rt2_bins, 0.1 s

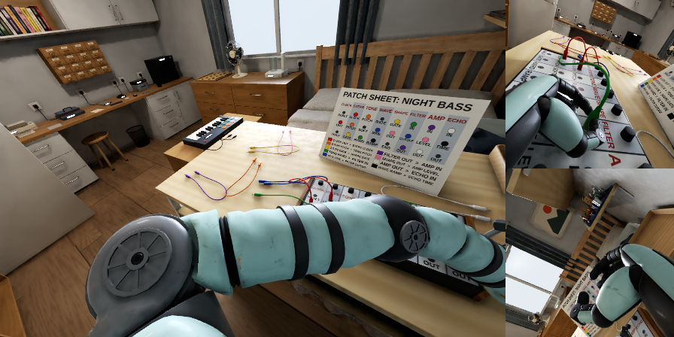R 525 -203 1201, 21 95 23, 96 -16 -22, 12, tips 15 22 90, 14 57 91, 5 36 62. L 613 113 865, 74 54 -41, 59 -81 0, 2, tips 15 -29 91, 16 -48 92, 6 -38 53. Base. Head 53 32. Camera 142 71 1333, 40 68 -61, 79 -60 -15

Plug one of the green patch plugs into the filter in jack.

0 128 128 128 128 128 128 216 128 128 128 128 128 128 128 128 128 129 128 126 128 128 128 255 128 128 128 128 128 128 128 128 128 128 128 128 128 128
